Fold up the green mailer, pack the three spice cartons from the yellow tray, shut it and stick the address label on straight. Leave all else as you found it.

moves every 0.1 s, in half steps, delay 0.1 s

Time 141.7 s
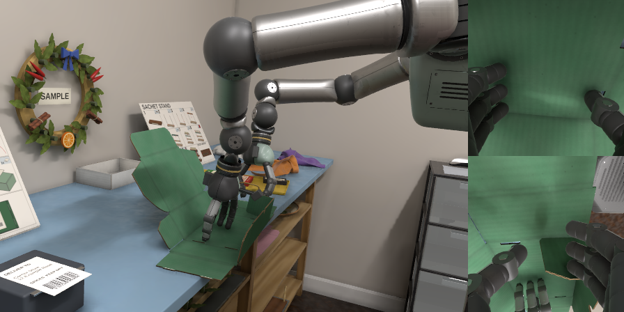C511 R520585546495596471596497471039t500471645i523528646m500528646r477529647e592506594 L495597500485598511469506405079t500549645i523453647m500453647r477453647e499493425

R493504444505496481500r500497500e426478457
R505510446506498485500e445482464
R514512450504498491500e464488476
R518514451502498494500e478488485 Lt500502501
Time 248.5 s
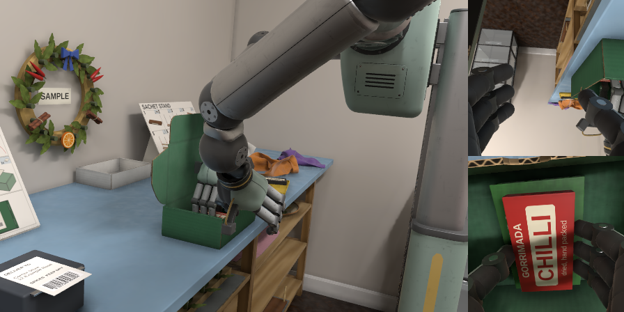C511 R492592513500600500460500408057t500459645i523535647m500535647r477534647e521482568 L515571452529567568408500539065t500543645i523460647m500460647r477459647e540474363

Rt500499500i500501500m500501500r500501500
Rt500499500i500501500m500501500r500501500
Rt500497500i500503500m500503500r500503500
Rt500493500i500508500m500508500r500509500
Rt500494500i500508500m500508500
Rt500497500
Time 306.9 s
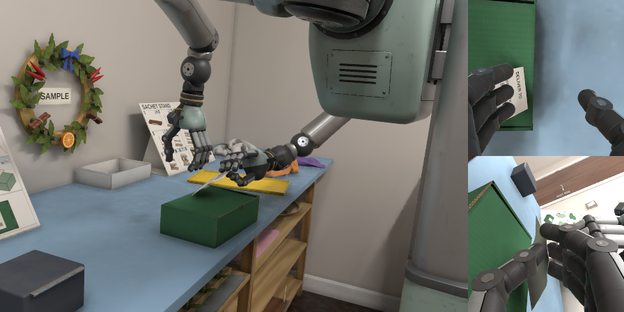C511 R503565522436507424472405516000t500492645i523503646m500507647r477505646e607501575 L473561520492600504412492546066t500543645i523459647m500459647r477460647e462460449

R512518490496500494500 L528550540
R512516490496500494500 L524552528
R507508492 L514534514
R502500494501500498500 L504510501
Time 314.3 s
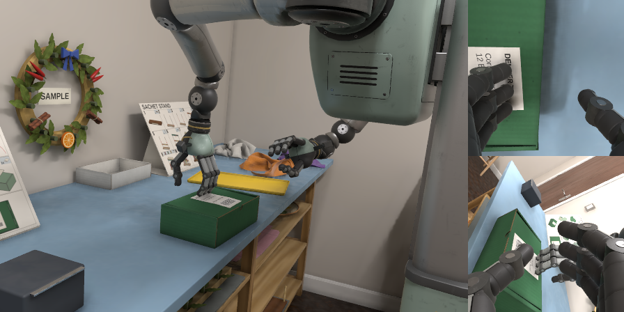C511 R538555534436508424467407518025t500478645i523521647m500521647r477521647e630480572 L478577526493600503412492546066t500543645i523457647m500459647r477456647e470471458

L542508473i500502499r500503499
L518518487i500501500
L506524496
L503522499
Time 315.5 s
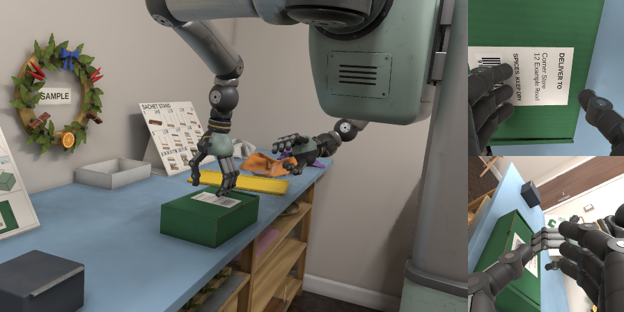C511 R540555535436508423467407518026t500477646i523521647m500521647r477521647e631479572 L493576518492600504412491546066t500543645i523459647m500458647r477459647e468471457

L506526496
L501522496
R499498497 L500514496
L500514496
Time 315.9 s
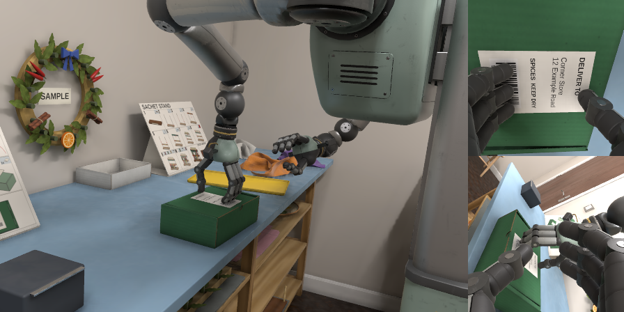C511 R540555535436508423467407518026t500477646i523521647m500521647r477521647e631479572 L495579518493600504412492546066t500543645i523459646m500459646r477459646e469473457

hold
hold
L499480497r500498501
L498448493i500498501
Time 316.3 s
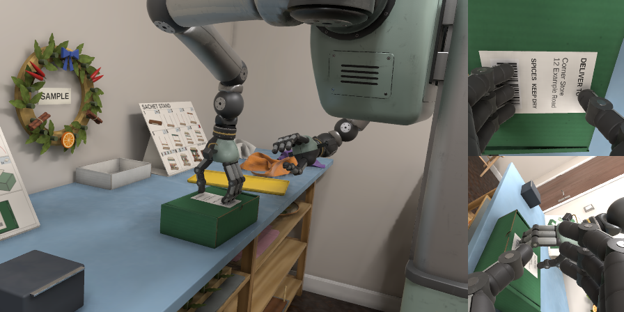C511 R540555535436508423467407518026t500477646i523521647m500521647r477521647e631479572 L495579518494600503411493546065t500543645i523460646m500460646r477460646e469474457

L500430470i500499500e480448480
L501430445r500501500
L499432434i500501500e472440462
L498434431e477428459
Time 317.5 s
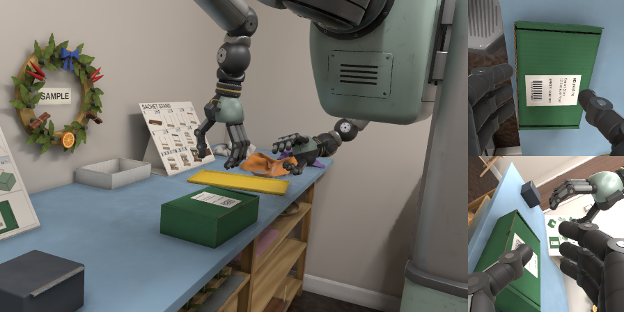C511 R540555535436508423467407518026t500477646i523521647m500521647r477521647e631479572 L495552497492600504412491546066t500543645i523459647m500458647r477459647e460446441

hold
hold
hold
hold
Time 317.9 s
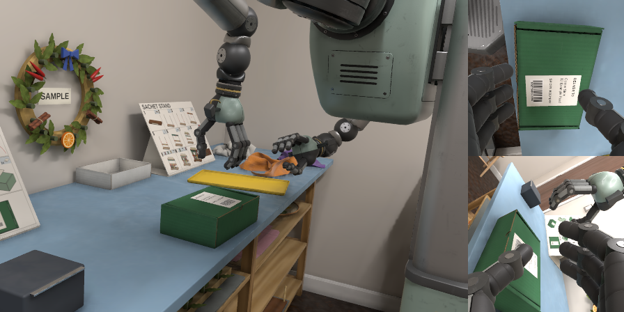C511 R540555535436508423467407518026t500477646i523521647m500521647r477521647e631479572 L495552496492600504412491546066t500543645i523459647m500458647r477459647e460446441

hold
hold
hold
hold
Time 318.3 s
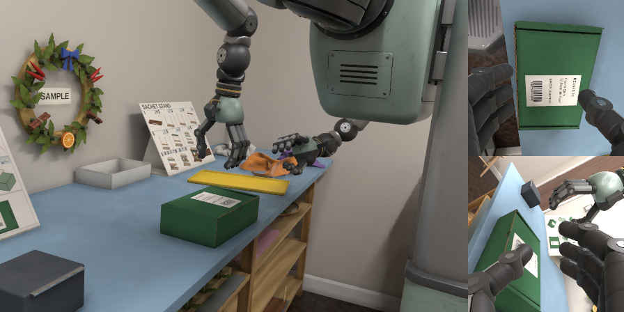C511 R540555535436508423467407518026t500477646i523521647m500521647r477521647e631479572 L495552497492600504412492546066t500543645i523459647m500458647r477459647e460446441

done
